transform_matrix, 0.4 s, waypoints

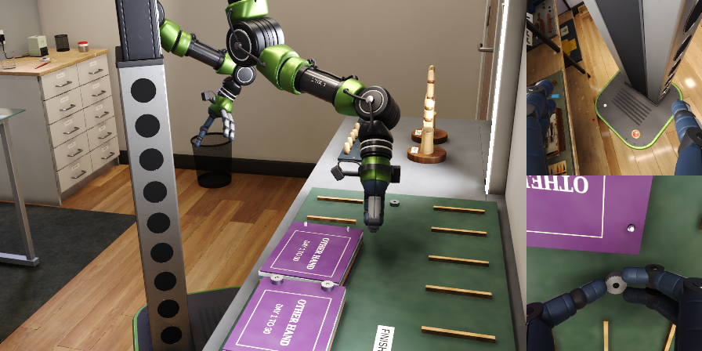R 286 -644 68, 0 0 -100, 40 92 0, 14, tips 0 -16 130, 12 15 130, -12 15 130. L 79 134 35, -36 -61 -70, -58 74 -35, 126, tips 0 75 145, 12 -74 147, -12 -74 147. Base. Camera -147 -1640 612, 20 91 -37, 97 -23 -4
right matrix: -0.919 0.395 -0.004 0.286 0.395 0.919 0.005 -0.644 0.006 0.002 -1.000 0.068; gripper: 0.014; thumb: 0.000 -0.016 0.130; index: 0.012 0.015 0.130; middle: -0.012 0.015 0.130
left matrix: -0.732 -0.577 -0.362 0.079 -0.279 0.738 -0.614 0.134 0.622 -0.349 -0.701 0.035; gripper: 0.126; thumb: 0.000 0.075 0.145; index: 0.012 -0.074 0.147; middle: -0.012 -0.074 0.147
base: 0.000 0.000 0.000

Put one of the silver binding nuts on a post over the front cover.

right matrix: -0.989 -0.148 0.001 0.268 -0.148 0.989 0.001 -0.602 -0.001 0.000 -1.000 0.070; gripper: 0.010; thumb: 0.000 -0.014 0.129; index: 0.012 0.013 0.129; middle: -0.012 0.013 0.129
left matrix: -0.733 -0.577 -0.361 0.079 -0.278 0.738 -0.615 0.134 0.621 -0.350 -0.701 0.035
